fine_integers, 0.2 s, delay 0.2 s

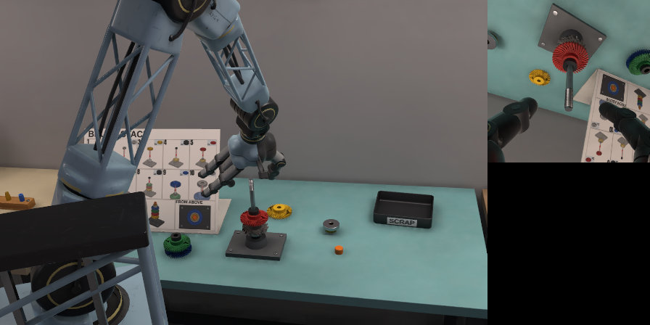R 518 -388 224, 46 1 -89, -3 100 -1, 83, tips 0 -54 176, 30 122 159, 0 52 178, -30 120 161. Camera -808 -191 975, 88 -12 -47, -18 -98 -8
51751,-38832,22410,-365,26688,8,8275,0,-5415,17579,3034,12239,15910,0,5190,17784,-3034,11960,16148

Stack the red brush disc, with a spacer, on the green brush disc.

51722,-38797,12767,-340,26663,-18,8312,0,-5450,17580,3034,12515,15635,0,5222,17786,-3034,12271,15839
